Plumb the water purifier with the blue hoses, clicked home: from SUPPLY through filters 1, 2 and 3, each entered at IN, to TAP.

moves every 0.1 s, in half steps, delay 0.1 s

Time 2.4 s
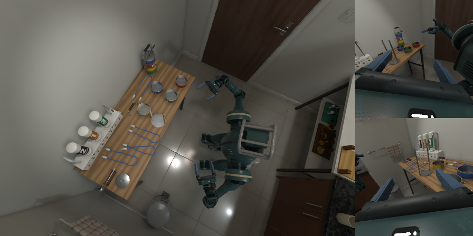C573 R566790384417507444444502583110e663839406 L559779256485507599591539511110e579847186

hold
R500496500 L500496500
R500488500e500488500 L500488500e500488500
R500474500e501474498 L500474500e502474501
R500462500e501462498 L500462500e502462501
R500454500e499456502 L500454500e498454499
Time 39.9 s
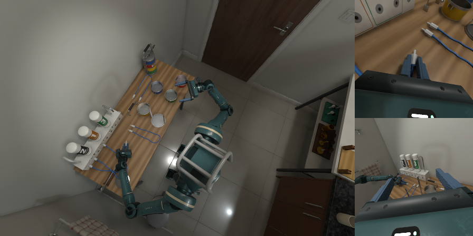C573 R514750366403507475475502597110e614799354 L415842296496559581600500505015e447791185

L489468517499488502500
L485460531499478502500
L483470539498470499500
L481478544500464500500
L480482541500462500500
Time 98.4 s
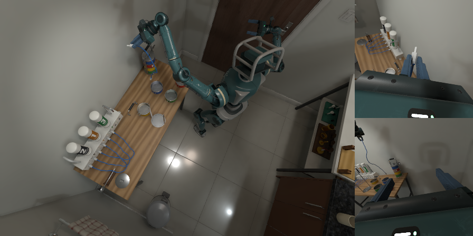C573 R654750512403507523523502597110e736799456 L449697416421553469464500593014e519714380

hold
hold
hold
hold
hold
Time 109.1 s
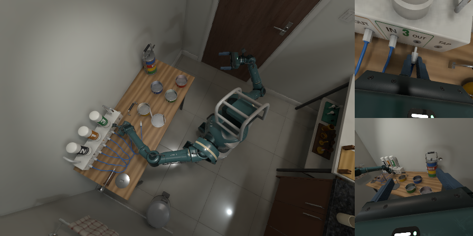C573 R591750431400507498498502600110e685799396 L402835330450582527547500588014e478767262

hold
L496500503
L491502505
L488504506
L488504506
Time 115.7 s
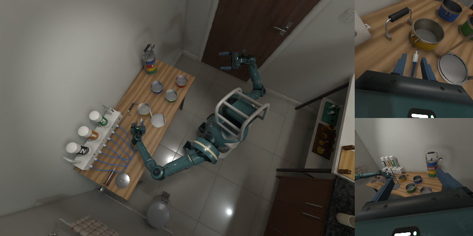C573 R591750431400507498498502600110e685799396 L443835342499559581600499501037e486779241

L506512505
hold
hold
L500508509500498500500
L500516518500496500500
L499522520500496500500
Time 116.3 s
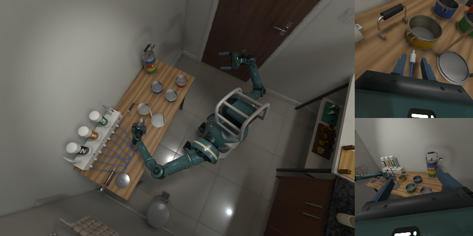C573 R591750430400507498498502600110e685799396 L444837344500559581600500500037e485781243

L498522513
L501520507500498500500
L501518503
hold
L498504499
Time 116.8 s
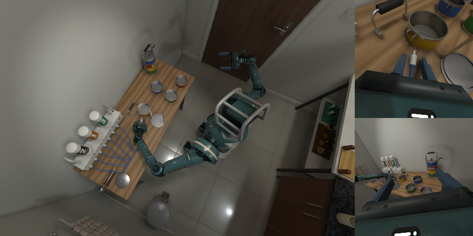C573 R591750431400507498498502600110e685799396 L444843347499559581600500502037e485783245

hold
hold
L502500501500500500463
hold
L500500500
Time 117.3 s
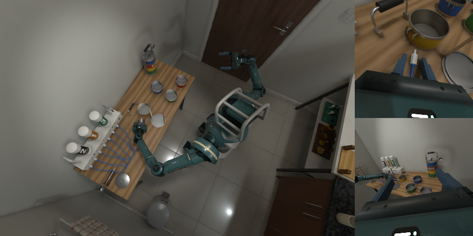C573 R591750431400507498498502600110e685799396 L444843347499559581600500502030e485783245

hold
hold
hold
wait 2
L499496497
L497476483500494500500
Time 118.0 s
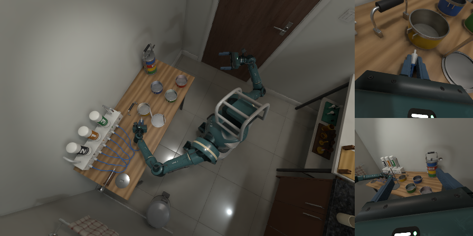C573 R591750431400507498498502600110e685799396 L443843347499559581600500502014e485783245

L493456468500484500500
L483448461500474500500e507448454
L475452464500468500500
L470464470498464499500
L468474478498462499500
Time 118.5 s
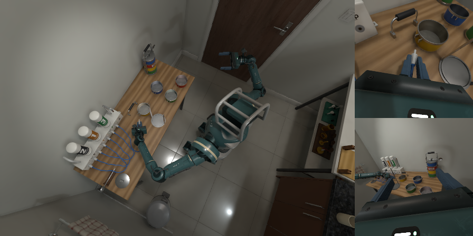C573 R591750431400507498498502600110e685799396 L439832338482559579597500522014e487771235

L467480486500464500500
L470486492500470500500
L470492494500470500500e497502505
L464496496500464500500e499522506
L457500501500460500500
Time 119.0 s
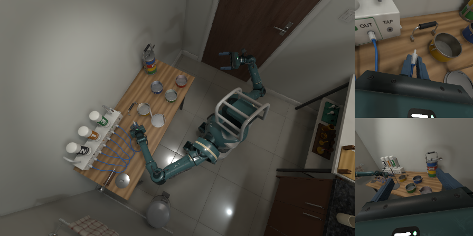C573 R591750431400507498498502600110e685799396 L431828335459560569586500551014e486768236

L453502506500460500500
L452506508500460500500
L450512511502462501500
L449520518502462501500
L448526526500464500500
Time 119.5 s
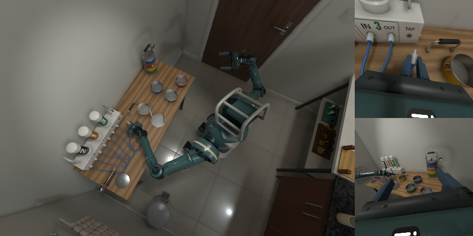C573 R591750430400507498498502600110e685799396 L418830338438560551563500578014e483777247

L451524527498470499500
L461520521498482499500
L473510514499492502500e494504535
hold
L499500502
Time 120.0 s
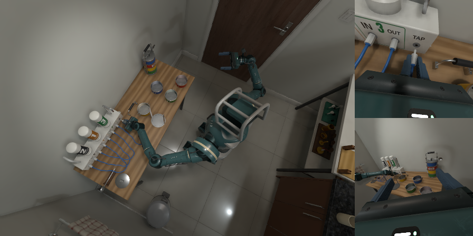C573 R591750430400507498498502600110e685799396 L408835343429560537547500588014e481781259

L502500501
hold
L496500503
L491500505
L490500506
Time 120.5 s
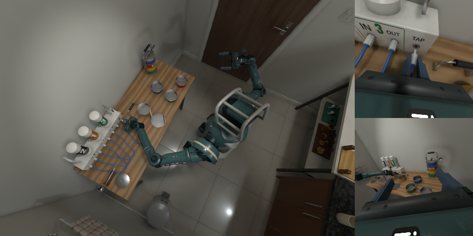C573 R591750431400507498498502600110e685799396 L407835344429560538547500588014e481781260

L490500506
L491498505
L492498503
L494500504
L493502505
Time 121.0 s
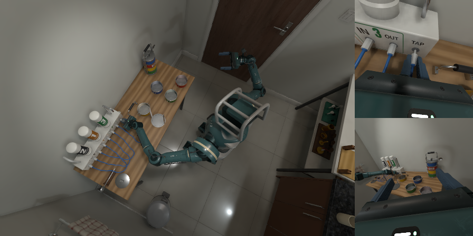C573 R591750430400507498498502600110e685799396 L405835345429560538547500588014e481781263

L491502505
L496502503501500498500
L497502501
hold
hold
L488502506
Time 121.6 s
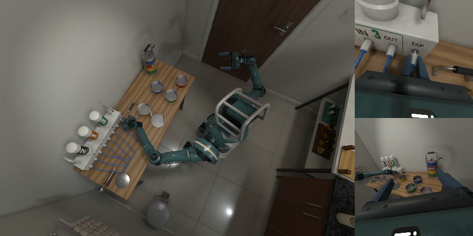C573 R591750430400507498498502600110e685799396 L404835346429560538547500588014e481781263

L479502512
L471502515
L467502517
L463502517
L460502518
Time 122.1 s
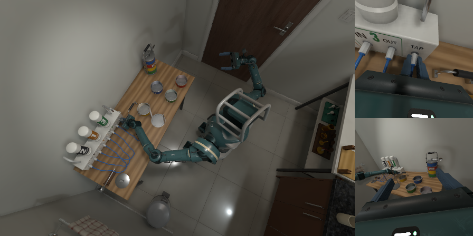C573 R592749430400507498498501600110e685799396 L402834347430561537547500588014e480781268

L465502517
L466502515
L480502508
L493502501
L501502498
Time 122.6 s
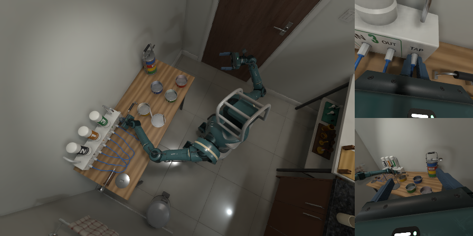C573 R592750430400507498498501600110e685799396 L402835347430562537547500588014e480781267

L505502498503500504500
L505500498
hold
hold
L505500498500500500523
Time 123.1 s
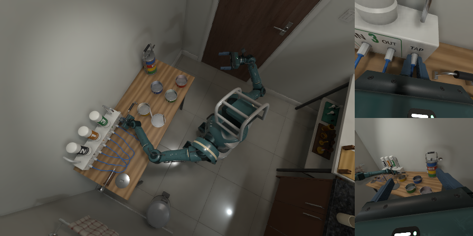C573 R591750431400507498498502600110e685799396 L402835347429560538547500588014e480781266

hold
hold
hold
hold
hold
L504490495
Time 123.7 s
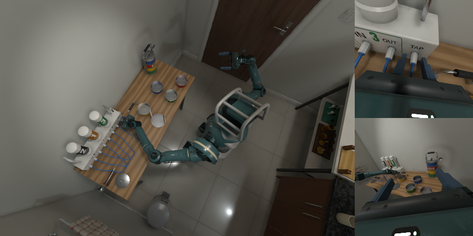C573 R591750431400507498498502600110e685799396 L402835347429560537547500588037e481781265

L514470489
L524450483e499474460
L535438475e501466447
L541434466502498501500e505468440
L544436459501498503500e509470435
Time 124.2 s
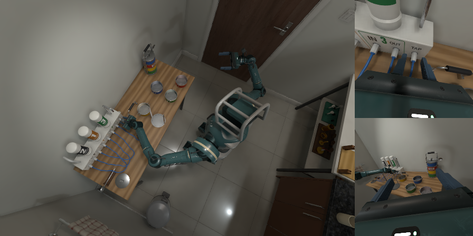C573 R591750431400507498498502600110e685799396 L409823342429560537546500589037e481775253

L545438457
L546440456
L543446457502500501500
L537452460502498501500
L529464467
